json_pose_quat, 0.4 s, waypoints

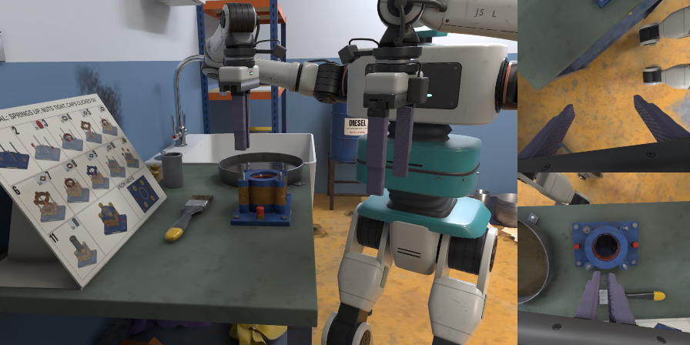R 390 -280 155, 0 -1 -100, 94 34 -1, 14. L 443 66 144, 0 0 -100, -100 1 0, 106. Base. Camera 1063 267 331, -77 -58 -27, -59 80 -2
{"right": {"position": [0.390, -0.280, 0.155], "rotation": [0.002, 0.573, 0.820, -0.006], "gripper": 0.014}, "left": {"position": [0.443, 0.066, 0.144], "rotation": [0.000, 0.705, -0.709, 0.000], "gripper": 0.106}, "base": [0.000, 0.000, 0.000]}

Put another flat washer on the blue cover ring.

{"right": {"position": [0.386, -0.188, 0.128], "rotation": [-0.002, 0.572, 0.820, -0.003], "gripper": 0.000}}
